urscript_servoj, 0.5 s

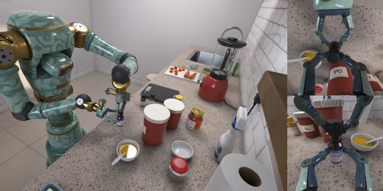R joints -8 -1 -36 116 -44 -38 126, 373 25 78, 95 19 -23, 19 -98 0, 19, tips 0 -14 94, 0 16 96. L joints 68 22 -69 99 -111 104 165, 382 26 117, 0 0 -100, -9 100 0, 14, tips 0 10 95, 0 -15 95. Torso joints 482. Camera 664 -379 520, -35 76 -54, 88 47 9
servoj([-0.1399, -0.0152, -0.6365, 2.0165, -0.7757, -0.6681, 2.2057]) # right
rq_move(196) # right
set_thumb([0.000, -0.014, 0.094]) # right
set_index([0.000, 0.016, 0.096]) # right
servoj([1.1877, 0.3884, -1.2048, 1.7211, -1.9359, 1.8110, 2.8777]) # left
rq_move(211) # left
set_thumb([0.000, 0.010, 0.095]) # left
set_index([0.000, -0.015, 0.095]) # left
set_torso([0.482])

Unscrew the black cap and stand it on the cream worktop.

servoj([-0.1415, -0.0112, -0.6340, 2.0173, -0.7742, -0.6639, 2.2063]) # right
rq_move(240) # right
set_thumb([0.000, 0.017, 0.072]) # right
set_index([0.000, -0.025, 0.049]) # right
servoj([1.1910, 0.3855, -1.2043, 1.7201, -1.9334, 1.8135, 2.8766]) # left
rq_move(255) # left
set_thumb([0.000, -0.020, 0.071]) # left
set_index([0.000, 0.026, 0.048]) # left
